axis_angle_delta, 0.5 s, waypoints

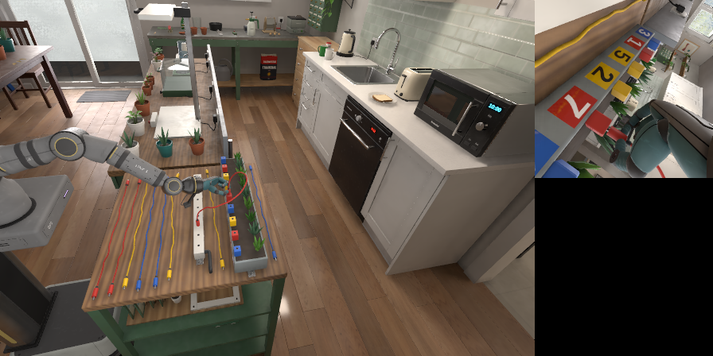R 778 -1 911, 85 -41 -32, 44 90 3, 2, tips 14 28 90, 15 48 92, 5 38 53. Base. Camera 696 -763 1595, 22 75 -63, 97 -24 6

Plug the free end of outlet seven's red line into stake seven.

position: 0.0 -0.2 -1.0; rotation: -0.16 0.93 -0.33 0.2; gripper: 0.0; thumb: 0.4 2.3 -1.5; index: 0.5 -2.2 -1.7; middle: 0.0 0.0 0.1
base: 0.0 0.0 0.0
